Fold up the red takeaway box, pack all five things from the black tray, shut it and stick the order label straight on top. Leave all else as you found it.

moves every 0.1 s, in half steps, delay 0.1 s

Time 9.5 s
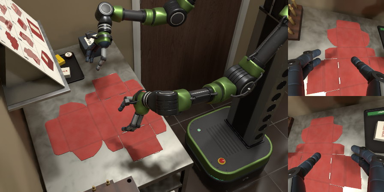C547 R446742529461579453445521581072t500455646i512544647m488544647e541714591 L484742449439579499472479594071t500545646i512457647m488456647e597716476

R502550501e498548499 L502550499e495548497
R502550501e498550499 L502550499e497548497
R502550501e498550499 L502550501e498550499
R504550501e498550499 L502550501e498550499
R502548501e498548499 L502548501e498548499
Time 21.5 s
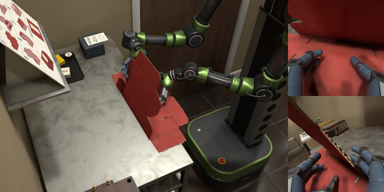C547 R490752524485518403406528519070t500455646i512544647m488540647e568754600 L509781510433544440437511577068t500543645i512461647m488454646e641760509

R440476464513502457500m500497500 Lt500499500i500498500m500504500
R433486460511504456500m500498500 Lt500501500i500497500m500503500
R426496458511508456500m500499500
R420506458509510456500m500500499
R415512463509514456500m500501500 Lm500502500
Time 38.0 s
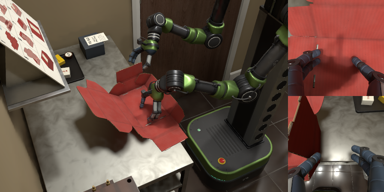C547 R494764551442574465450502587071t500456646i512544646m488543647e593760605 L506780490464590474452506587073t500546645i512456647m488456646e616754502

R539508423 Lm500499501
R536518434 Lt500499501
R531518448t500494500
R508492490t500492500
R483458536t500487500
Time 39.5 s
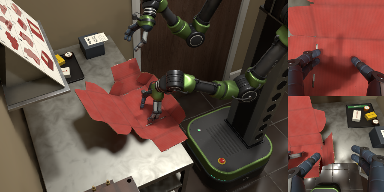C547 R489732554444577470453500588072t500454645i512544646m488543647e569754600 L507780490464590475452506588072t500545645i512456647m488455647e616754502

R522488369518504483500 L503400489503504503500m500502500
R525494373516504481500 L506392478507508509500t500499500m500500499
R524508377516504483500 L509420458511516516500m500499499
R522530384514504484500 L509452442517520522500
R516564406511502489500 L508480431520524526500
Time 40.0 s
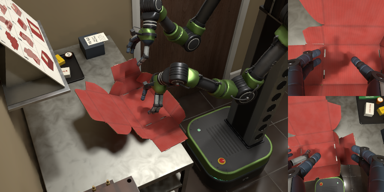C547 R493731527455588483455494589072t500455645i512544646m488543647e560747583 L507762485459589481458500591071t500545646i512456647m488457647e612753499

R509592435506502492500 L508492429520524528500
R505616465 L508498429520524528500
R502626483 L508498431521524530500
R500628492 L508498431521524530500
R498628494 L506498432521526530500
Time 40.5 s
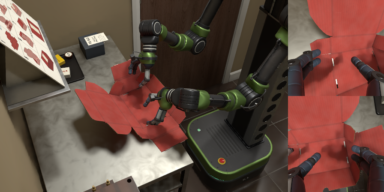C547 R495753515459590488456493590072t500455645i512544646m488543647e566749580 L508761470439579504477478595071t500545646i512456647m488456646e617753490

R498626494 L506500430520526528500
R498618494 L503504429520524528500
R501592496 L494518431520522528500
R502562499 L479540439517520524500
R502538501 L462566461511514518500
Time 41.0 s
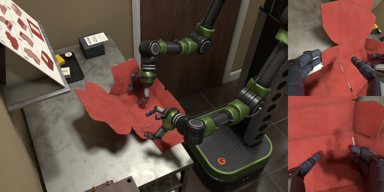C547 R494778513459590487456493590072t500455645i512544646m488543647e574754585 L508762455427562527501461592071t500545646i512456647m488456646e615750479

R501526504 L453580482
R501524504502500499500 L464564497
Rt500499501
L494512502
L498502501
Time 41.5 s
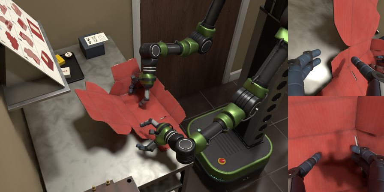C547 R494780513458590486456494590071t500456645i512544646m488544646e575754586 L501774452425557533508458590071t500545646i512456647m488456646e608743472

Rt500498501
hold
hold
Rt500497501 L498500501
L496500501
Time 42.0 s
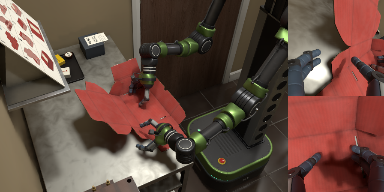C547 R494780513459590485456494590071t500456645i512544646m488544646e575754586 L501774452425557533508458591071t500545646i512456647m488456646e608743472

Rt500497502m500500501
hold
L499500502
Rt500496501
hold
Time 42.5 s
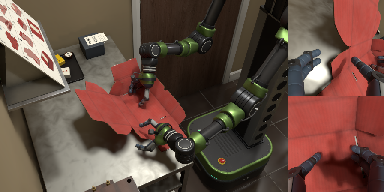C547 R494780513459590485456495589071t500456646i512544646m488544647e575754586 L500774452425557533508459591071t500545646i512456647m488456646e607743472

Rm500501500 L494500510
Rt500495500 L489502528500496500500
L484504546500494500500
L480506557500494500500
L493494552500494500500
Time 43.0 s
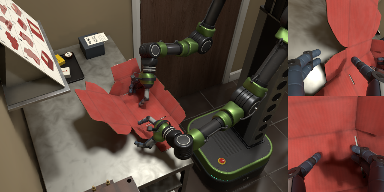C547 R494780513459590485456495589071t500456645i512544646m488543646e575755586 L498775457424557531506459591071t500545646i512456647m488456646e608745475

L518474543
Rt500495501m500502501 L542458538
L548452545
L539456558
L523464570
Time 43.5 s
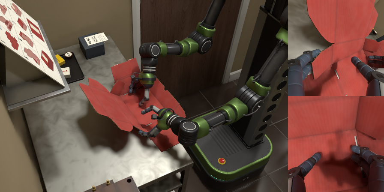C547 R494780513459590485456495590071t500456646i512544646m488543646e575754586 L504768467423557529504459591072t500545646i512456647m488456646e615751483

L505476578
L489492580
Rt500494500 L475506573
L468518565i500502500
Rm500503500 L471518545i500503500
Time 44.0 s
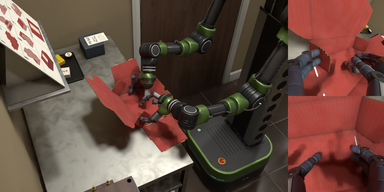C547 R494780513459590485456495590071t500455646i512544646m488543647e575754586 L503765483423557529504459591073t500545646i512454647m488456646e620754491

Rm500503501 L482512526
L501486496i500503500
Rt500494501 L520450468
Rm500504501 L539420446
L553408438
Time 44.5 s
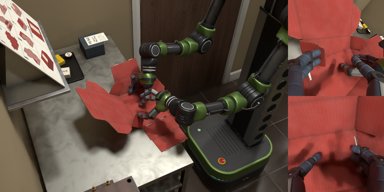C547 R494780513459590485456494590071t500455645i512544646m488543647e575754586 L502762484423557529504459591071t500545646i512457646m488456646e619754492

L572426460501500496500i500499500
L594462495500498492500
L609494528499496490500
Rm500505500 L618512546499494490500
L620516550499494490500
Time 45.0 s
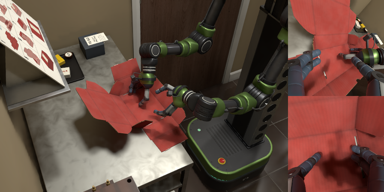C547 R494780513459590485456494590071t500455646i512544646m488543647e575754586 L521751480425560528500459591072t500545646i512456646m488456646e627757492

L620518550499496488500
L620520550499496488500
Rt500493500 L618524551499496488500
L603546549499496490500
L578576541
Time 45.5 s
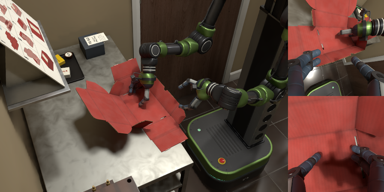C547 R494780513459590485456495590071t500455645i512544646m488543646e575754586 L548756491429567524493460591072t500545646i512456646m488456646e649761507

L546600531
Rt500493501m500506501 L520612521
L492598508
L468572496
L461542488499500498500
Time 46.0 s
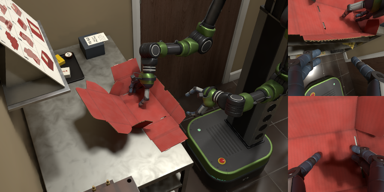C547 R494780513459590485456495590072t500455646i512544646m488545647e575754586 L555776497430568523492460591072t500545646i512456646m488456646e664759517

L472520489
hold
hold
Rt500493500m500504500
hold
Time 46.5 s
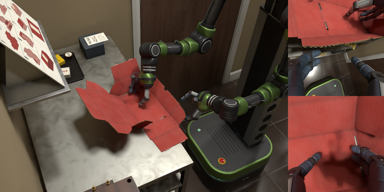C547 R494780513459590485456495590072t500455646i512544646m488545647e575754586 L550780495431568523492460591072t500545646i512456646m488456646e660760515

L492488492
L479466477
Rm500503500 L462448467
L447442467
L437446482
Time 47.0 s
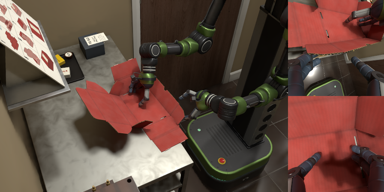C547 R494780513459590485456495590072t500455645i512544646m488545646e575754586 L546774491431568523492460591072t500545646i512456647m488456646e656761512

L430452503
L430462523
L433474543
L441490556
Rm500502501 L452502561
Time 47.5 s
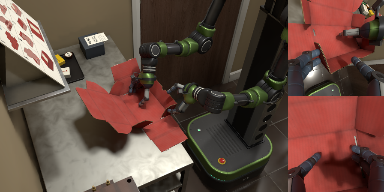C547 R494780513459590485456495590072t500455645i512544646m488545646e575754586 L532765495431569523491461591072t500545646i512455646m488456646e645761504

L468508550
L484506531
L499482502
L511440478
L523414456496496499500m500503501
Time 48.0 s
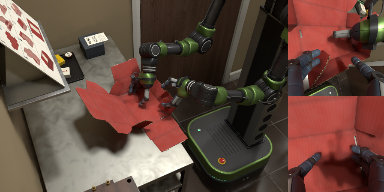C547 R494780513459590485456494590073t500455645i512544646m488544647e575754586 L527764502431568523492461592073t500545646i512456647m488455646e643761504

L537420440489486497500
L548452435480476495500m500501500
L554482433473470493500
L555504435469468492500
L553514436468466490500
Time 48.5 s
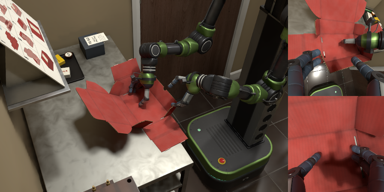C547 R494780513459590485456494590073t500455645i512544646m488544647e575754586 L536752489431572505478472594072t500545646i512456647m488457647e643761504

Rm500502500 L553518438468464490500
L553518438468464490500
L553518438466464491500
Rm500501501 L553520436466464491500
L548540441469468492500
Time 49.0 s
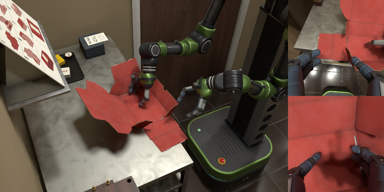C547 R494780513459590485456495590073t500455645i512544646m488544646e575754586 L548756474440574470453497588072t500545646i512456647m488456647e653761509

L538570450474472495500
Rt500494501 L523602465482480495500
L509622481
L498632492
L495638497
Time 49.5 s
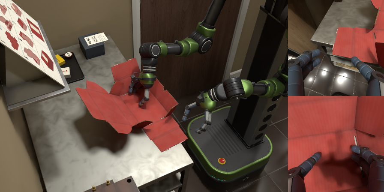C547 R494780513459590485456494590072t500455646i512544646m488544647e575754586 L555774465449570450439512578072t500545646i512456647m488456647e666759515

L496614499
L498568499
Rm500501500 L498526501
hold
Rt500494500
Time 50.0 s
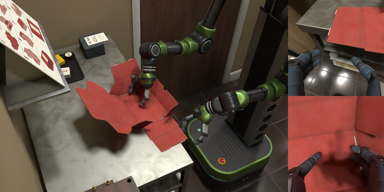C547 R494780513459590485456495590072t500455646i512544646m488544647e575754586 L554791465449570450439512578072t500545646i512456647m488456647e670758517

hold
L493500496
L480500487
L469500479
L465498477
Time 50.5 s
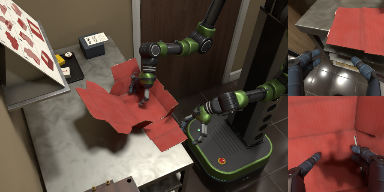C547 R494780513459590485456495590073t500455645i512544646m488544646e575754586 L552791464449570450439512578072t500545646i512456647m488456647e669759517

L473482476502502501500
L484450473507506502500
Rt500495500 L494422477509510504500
Rm500500501 L490406486511512503500
L480404503513512503500
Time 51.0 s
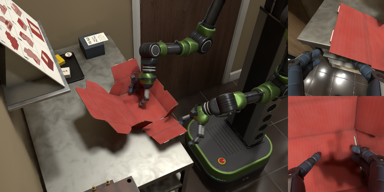C547 R494780513459590485456495590073t500454645i512544646m488544646e575754586 L548783459446571454442508581072t500545646i512456647m488456647e661760514

Rt500495501 L470410525513512503500
L460420544513512503500
Rt500495501 L454436560513510503500
L449454572513510503500
L447472579511508503500
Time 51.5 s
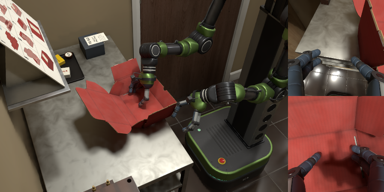C547 R494780513459590485456494590072t500455646i512544646m488544647e575754586 L541765466441573466449499586071t500544646i512456647m488456647e652761508

L447488579509508504500t500501500
L452504575507506502500
L458516567
L463522562504502501500t500503499
Rm500499500 L482508532
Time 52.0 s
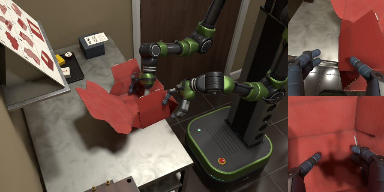C547 R494780513459590485456494590072t500455646i512544646m488545647e575754586 L531764482439574472453494588067t500540645i512456647m488456647e647761506

L508474485500500500500t500509500
L535440445t500518500i500495500m500494500
L545418423498498499500t500521500i500492500m500491500
L548406418496498499500t500517499i500493500
L547400423496496499500t500511499m500496500
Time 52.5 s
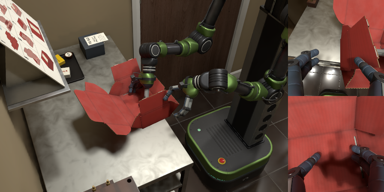C547 R494780513459590485456495590073t500454646i512544646m488544646e575754586 L534755476439574472453494588088t500556645i512450647m488450647e645761505

Rt500496500 L544398426493496498500
L539396429t500499500
L517412441492506500500t500493501
L482444465490522503500t500491501
Rt500497501 L449478489489536505500
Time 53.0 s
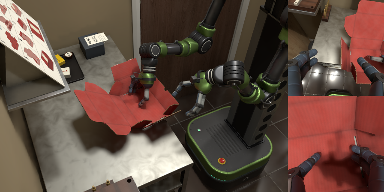C547 R494780513459590485456494590073t500454645i512544646m488544646e575754586 L542734462438572470454498589093t500558645i512448647m488448647e633759496

Rm500499501 L429498505489542505500
L423508513489544507500
L422512517489546507500
L422514517489546507500
L422514517489546507500
